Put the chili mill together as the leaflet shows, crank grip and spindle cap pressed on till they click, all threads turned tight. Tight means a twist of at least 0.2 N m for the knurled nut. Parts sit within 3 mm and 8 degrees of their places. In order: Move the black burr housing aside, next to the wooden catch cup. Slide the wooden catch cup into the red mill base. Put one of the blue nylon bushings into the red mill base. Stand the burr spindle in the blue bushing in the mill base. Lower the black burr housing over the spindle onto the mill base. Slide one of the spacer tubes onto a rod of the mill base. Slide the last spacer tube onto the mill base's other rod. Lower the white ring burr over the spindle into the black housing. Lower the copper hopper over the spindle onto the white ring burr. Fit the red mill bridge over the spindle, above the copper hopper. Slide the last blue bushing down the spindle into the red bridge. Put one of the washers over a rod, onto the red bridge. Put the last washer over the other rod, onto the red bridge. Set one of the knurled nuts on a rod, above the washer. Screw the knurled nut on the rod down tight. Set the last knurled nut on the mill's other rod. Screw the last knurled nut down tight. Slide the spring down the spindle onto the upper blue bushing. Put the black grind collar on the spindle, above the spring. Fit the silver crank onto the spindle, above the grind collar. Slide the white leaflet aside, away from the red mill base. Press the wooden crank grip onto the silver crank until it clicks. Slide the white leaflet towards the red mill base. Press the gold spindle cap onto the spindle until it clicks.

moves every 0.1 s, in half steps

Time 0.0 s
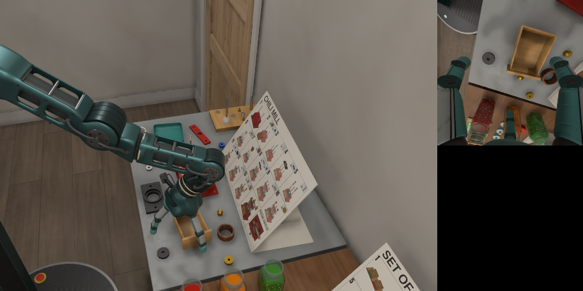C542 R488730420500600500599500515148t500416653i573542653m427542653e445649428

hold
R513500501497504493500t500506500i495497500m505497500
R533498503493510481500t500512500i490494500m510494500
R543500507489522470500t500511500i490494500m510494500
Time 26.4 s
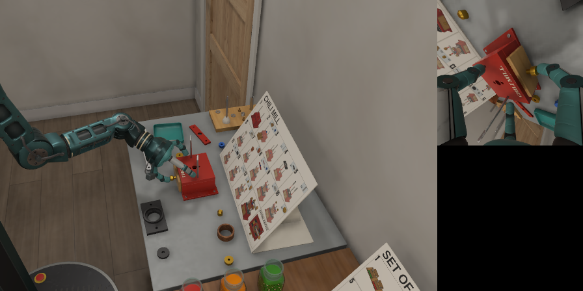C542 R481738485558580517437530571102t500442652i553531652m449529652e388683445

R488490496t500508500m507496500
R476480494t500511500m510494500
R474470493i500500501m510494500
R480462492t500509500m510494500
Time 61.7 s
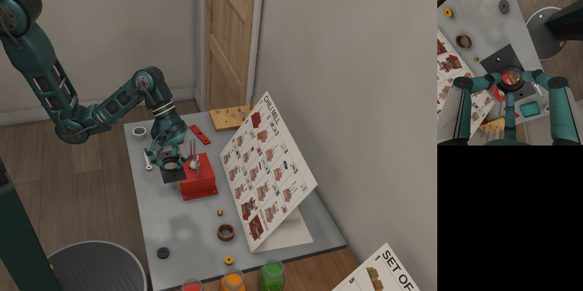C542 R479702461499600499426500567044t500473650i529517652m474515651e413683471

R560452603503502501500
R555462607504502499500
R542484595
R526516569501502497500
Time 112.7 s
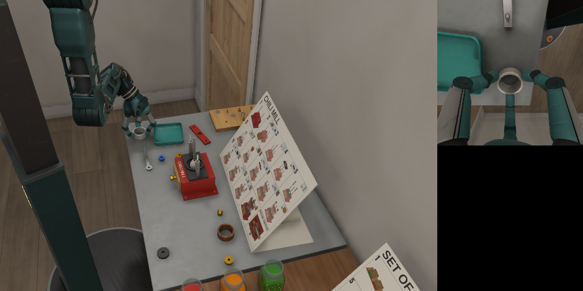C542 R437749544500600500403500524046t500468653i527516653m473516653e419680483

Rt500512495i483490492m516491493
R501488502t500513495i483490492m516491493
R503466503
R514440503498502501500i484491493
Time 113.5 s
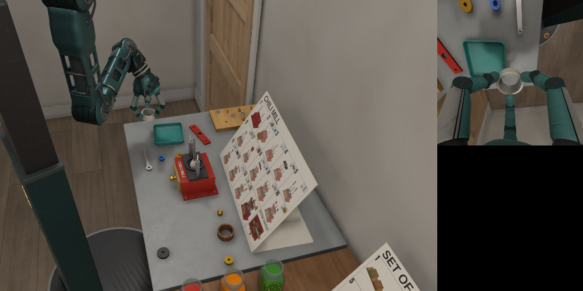C542 R450725544496600501406496533044t500469652i526515652m474515652e418681486

R596424464502522506500
R595432452501522504500
R593438440501520502500
R590444426502518499500
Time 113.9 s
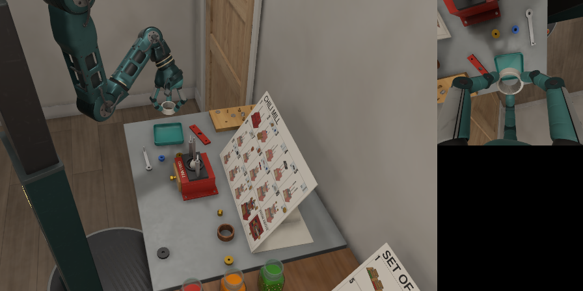C542 R470710533493600504412492547044t500469652i526515652m474515652e421681492

R582448418501518497500
R574452408499520496500
R565454401496518495500
R556460394495518493500
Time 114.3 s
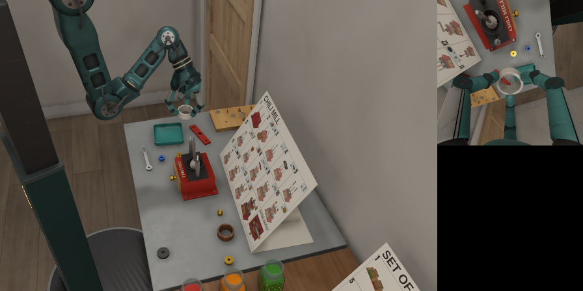C542 R485700513495600505419493559044t500469652i526515652m474515652e426680494

R545466387493518494500
R533482389493516494500
R522506398492514495500
R512536425492512496500
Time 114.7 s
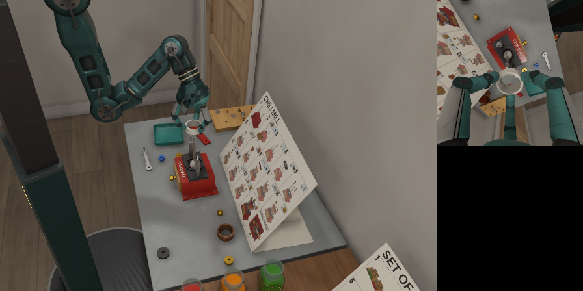C542 R492698490499600501427498568044t500469652i526515652m474515652e428680492

R504562464
R500578494
R499584503
R501580502
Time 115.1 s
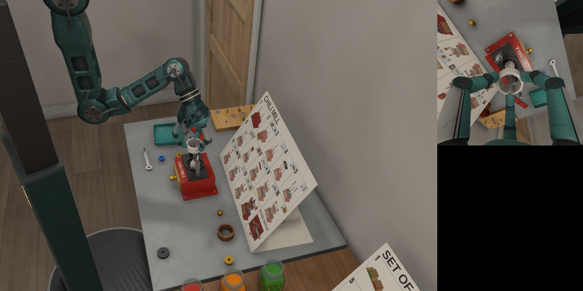C542 R492715488499600500428499569044t500469652i526515652m474515652e420681490

R500574500
R500562500
R500548500
R498532501
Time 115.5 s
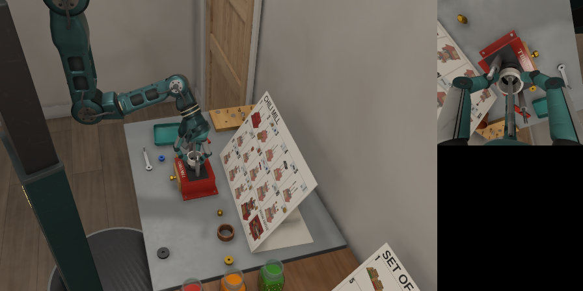C542 R492727488499600500427499569044t500469652i526515652m474515652e416681489

hold
R501502502
hold
hold
hold
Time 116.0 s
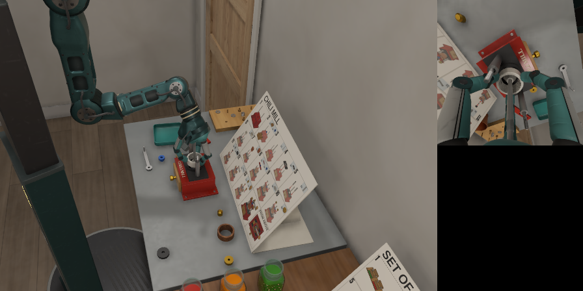C542 R492728488500600500428500569044t500469652i526515652m474515652e415681489

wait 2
R499502498
R499506498
R497508499
R498508501
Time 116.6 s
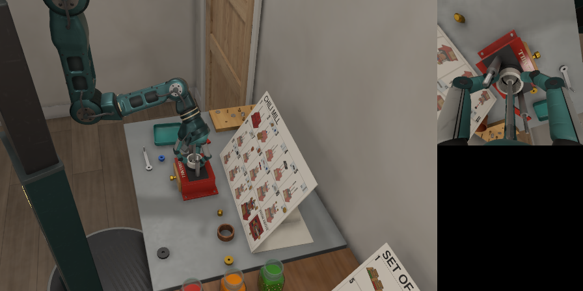C542 R492729488500600500428500569044t500469652i526515652m474515652e415681489

R500508500
R500508500
R500506500499500498500
hold
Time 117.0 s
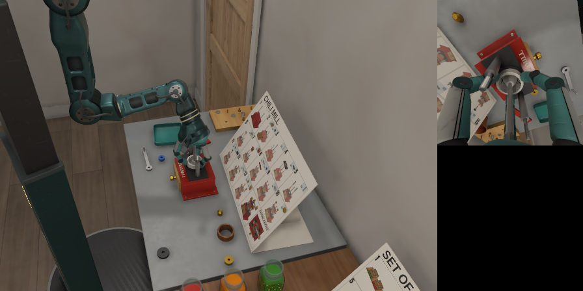C542 R492731488500600500427500569044t500469652i526515652m474515652e414681489

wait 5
Rt500506498i492495497m508495497
Rt500501500i499500500m501500500
Rt500499500i501500500m499500500
Rt500498500i501501500m499501500
Rt500498500i501501500m498501500
Rt500498500i502501500m498501500
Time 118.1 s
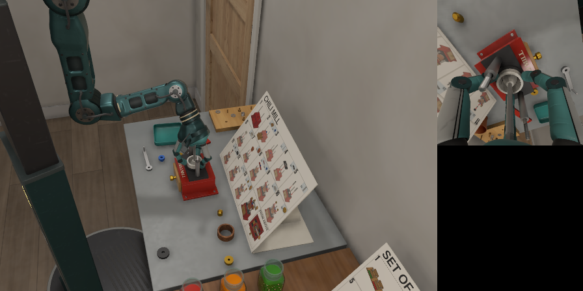C542 R492731488500600500427500569049t500467652i528516652m471517652e414681489

Rt500492500i508505500m493504500
Rt500487500i512507500m489507500
Rt500483500i515509500m486508500
Rt500489500m489506500
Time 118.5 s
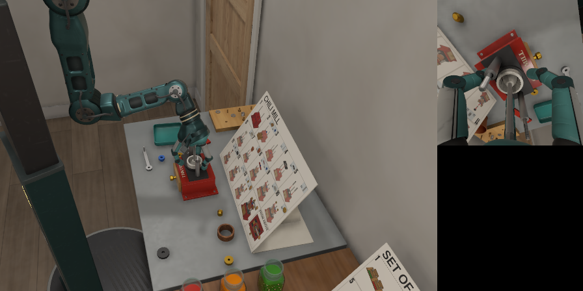C542 R492731488500600500427500569074t500454652i539522653m461522652e414681489

Rt500494500
hold
hold
hold
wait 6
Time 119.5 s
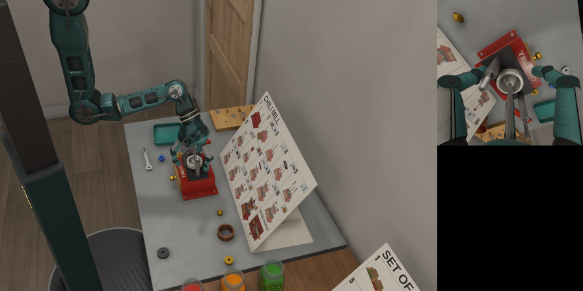C542 R492731488500600500427500569087t500448652i545526653m455526652e414681489

R500484500
R500456500
R500434500
R500426500
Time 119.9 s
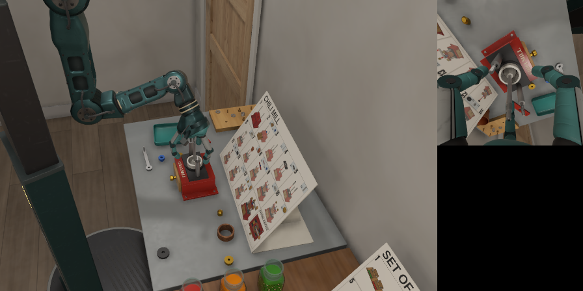C542 R492721487501600500427501569087t500448652i545526653m455526652e415681489

R500422500
R500422500
R503432507499496503500
R507450519500492504500
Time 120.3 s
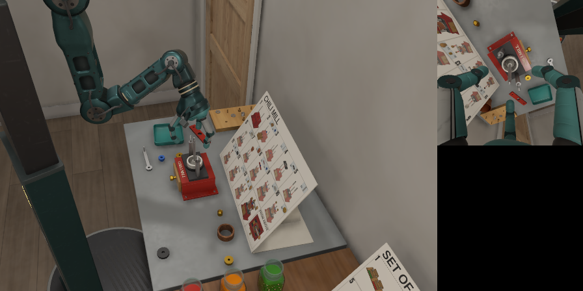C542 R492705489500600499426501567087t500448652i545526653m455526652e422681490

R514468542499482509500
R523482573499470513500
R530494598504460522500
R538500612514454531500
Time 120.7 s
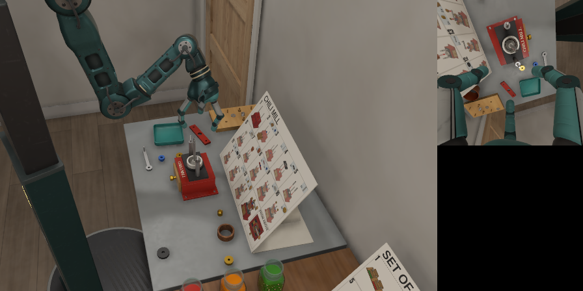C542 R496702505487599499413489548087t500448652i545526653m455526652e434679495

R550508611515452535500
R566514601508452533500
R573520599496452523500
R568526603483452506500
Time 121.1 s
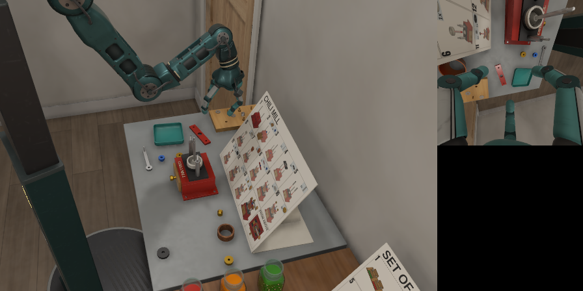C542 R510705527468594491406469515087t500448652i545526653m455526652e455671506

R558530609475454490500
R549532614473456478500
R546538611478458470500
R547548604487460466500
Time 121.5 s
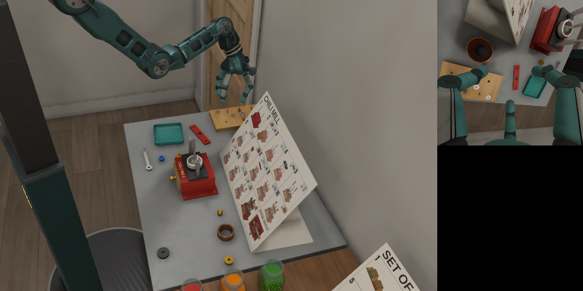C542 R521712550489593466402484488088t500448652i545526653m455526652e460662523

R553564572503474469500
R560582523521494475500
R561586475535514485500
R554572444538526494500
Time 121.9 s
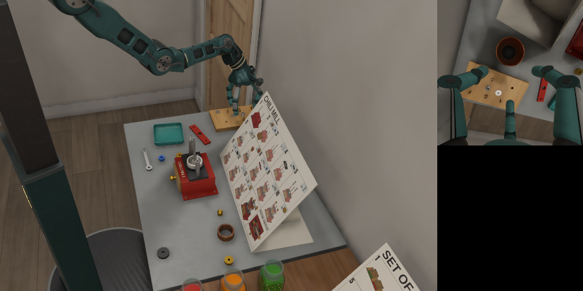C542 R533728554502598480401500487088t500448652i545526653m455526652e462660525

R540552436536530499500
R528536443528526500500
R519526459521520499500
R509526473512512498500
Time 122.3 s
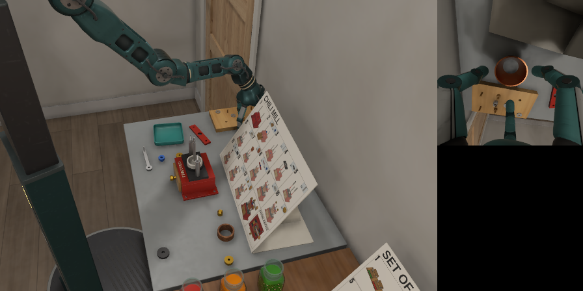C542 R539736543500600498400500504088t500448652i545526653m455526652e464663515

R505520485506506500500
R502510495
hold
hold
hold
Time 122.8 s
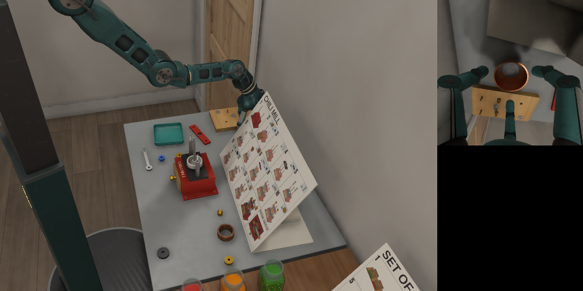C542 R539738542500600500400500506088t500448652i545526653m455526652e465663514

hold
hold
hold
R499518498500502500500
R499534498
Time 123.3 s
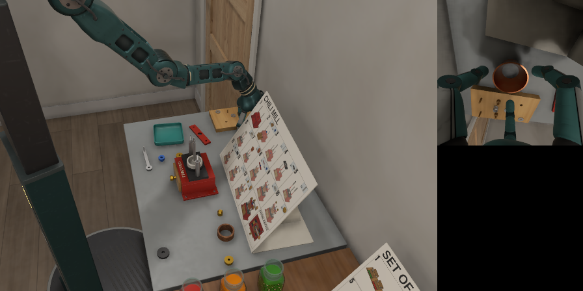C542 R539741542500600500400500506088t500448652i545526653m455526652e465663514

R500536500
R500530500499500498500
R500516500
hold
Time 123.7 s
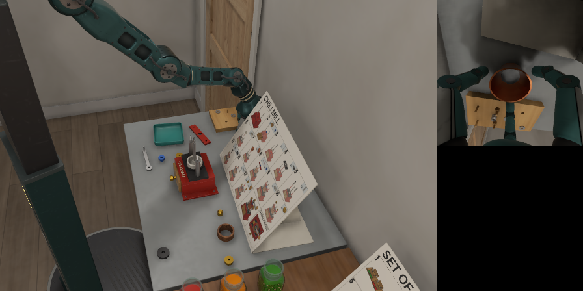C542 R539746542500600500400500506088t500448652i545526653m455526652e468660516

R500500500
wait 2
Rt500503500i498499500m502499500
Rt500505500i496498500m504497500
Rt500505500
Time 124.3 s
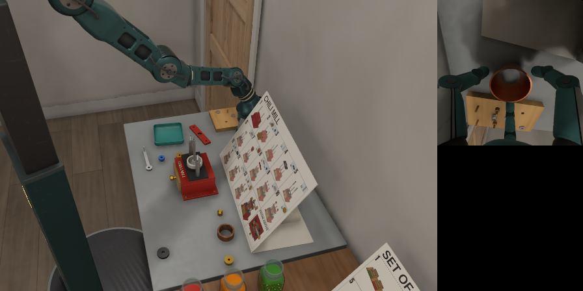C542 R539746542500600500400501506084t500450652i544525653m456525652e468660516

Rt500505500i496498500m504497500
Rt500505500i496497500m504498500
Rt500505500i496497500m504498500
Rt500505500i496497500m504498500
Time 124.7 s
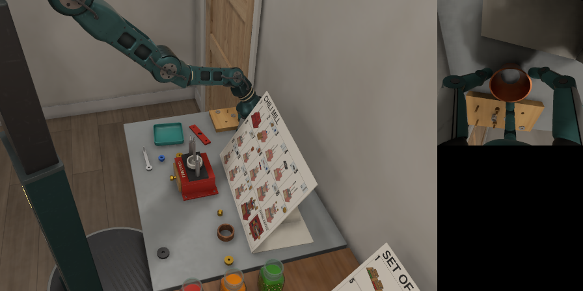C542 R539746542500600500400501506072t500457652i539522653m461522652e468660516

Rt500505500i496497500m504497500
Rt500505500i495497500m504497500
Rt500499500i500500499m504497500
Rt500503499i496498499m504498499
Rt500509498i489494497m510494497
Rt500515496i482490495m516491495
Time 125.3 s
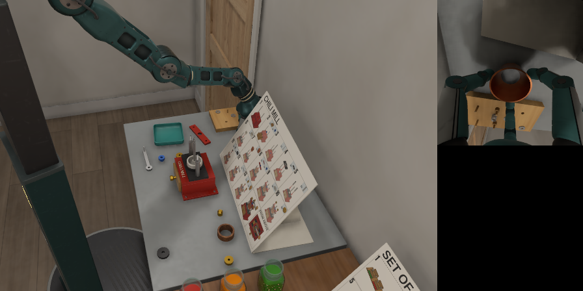C542 R539746542500600500400500506064t500460652i536521652m465520652e468660516

Rt500515496i482489495m517490495
R500496500
R498484505501500502500
R497474514
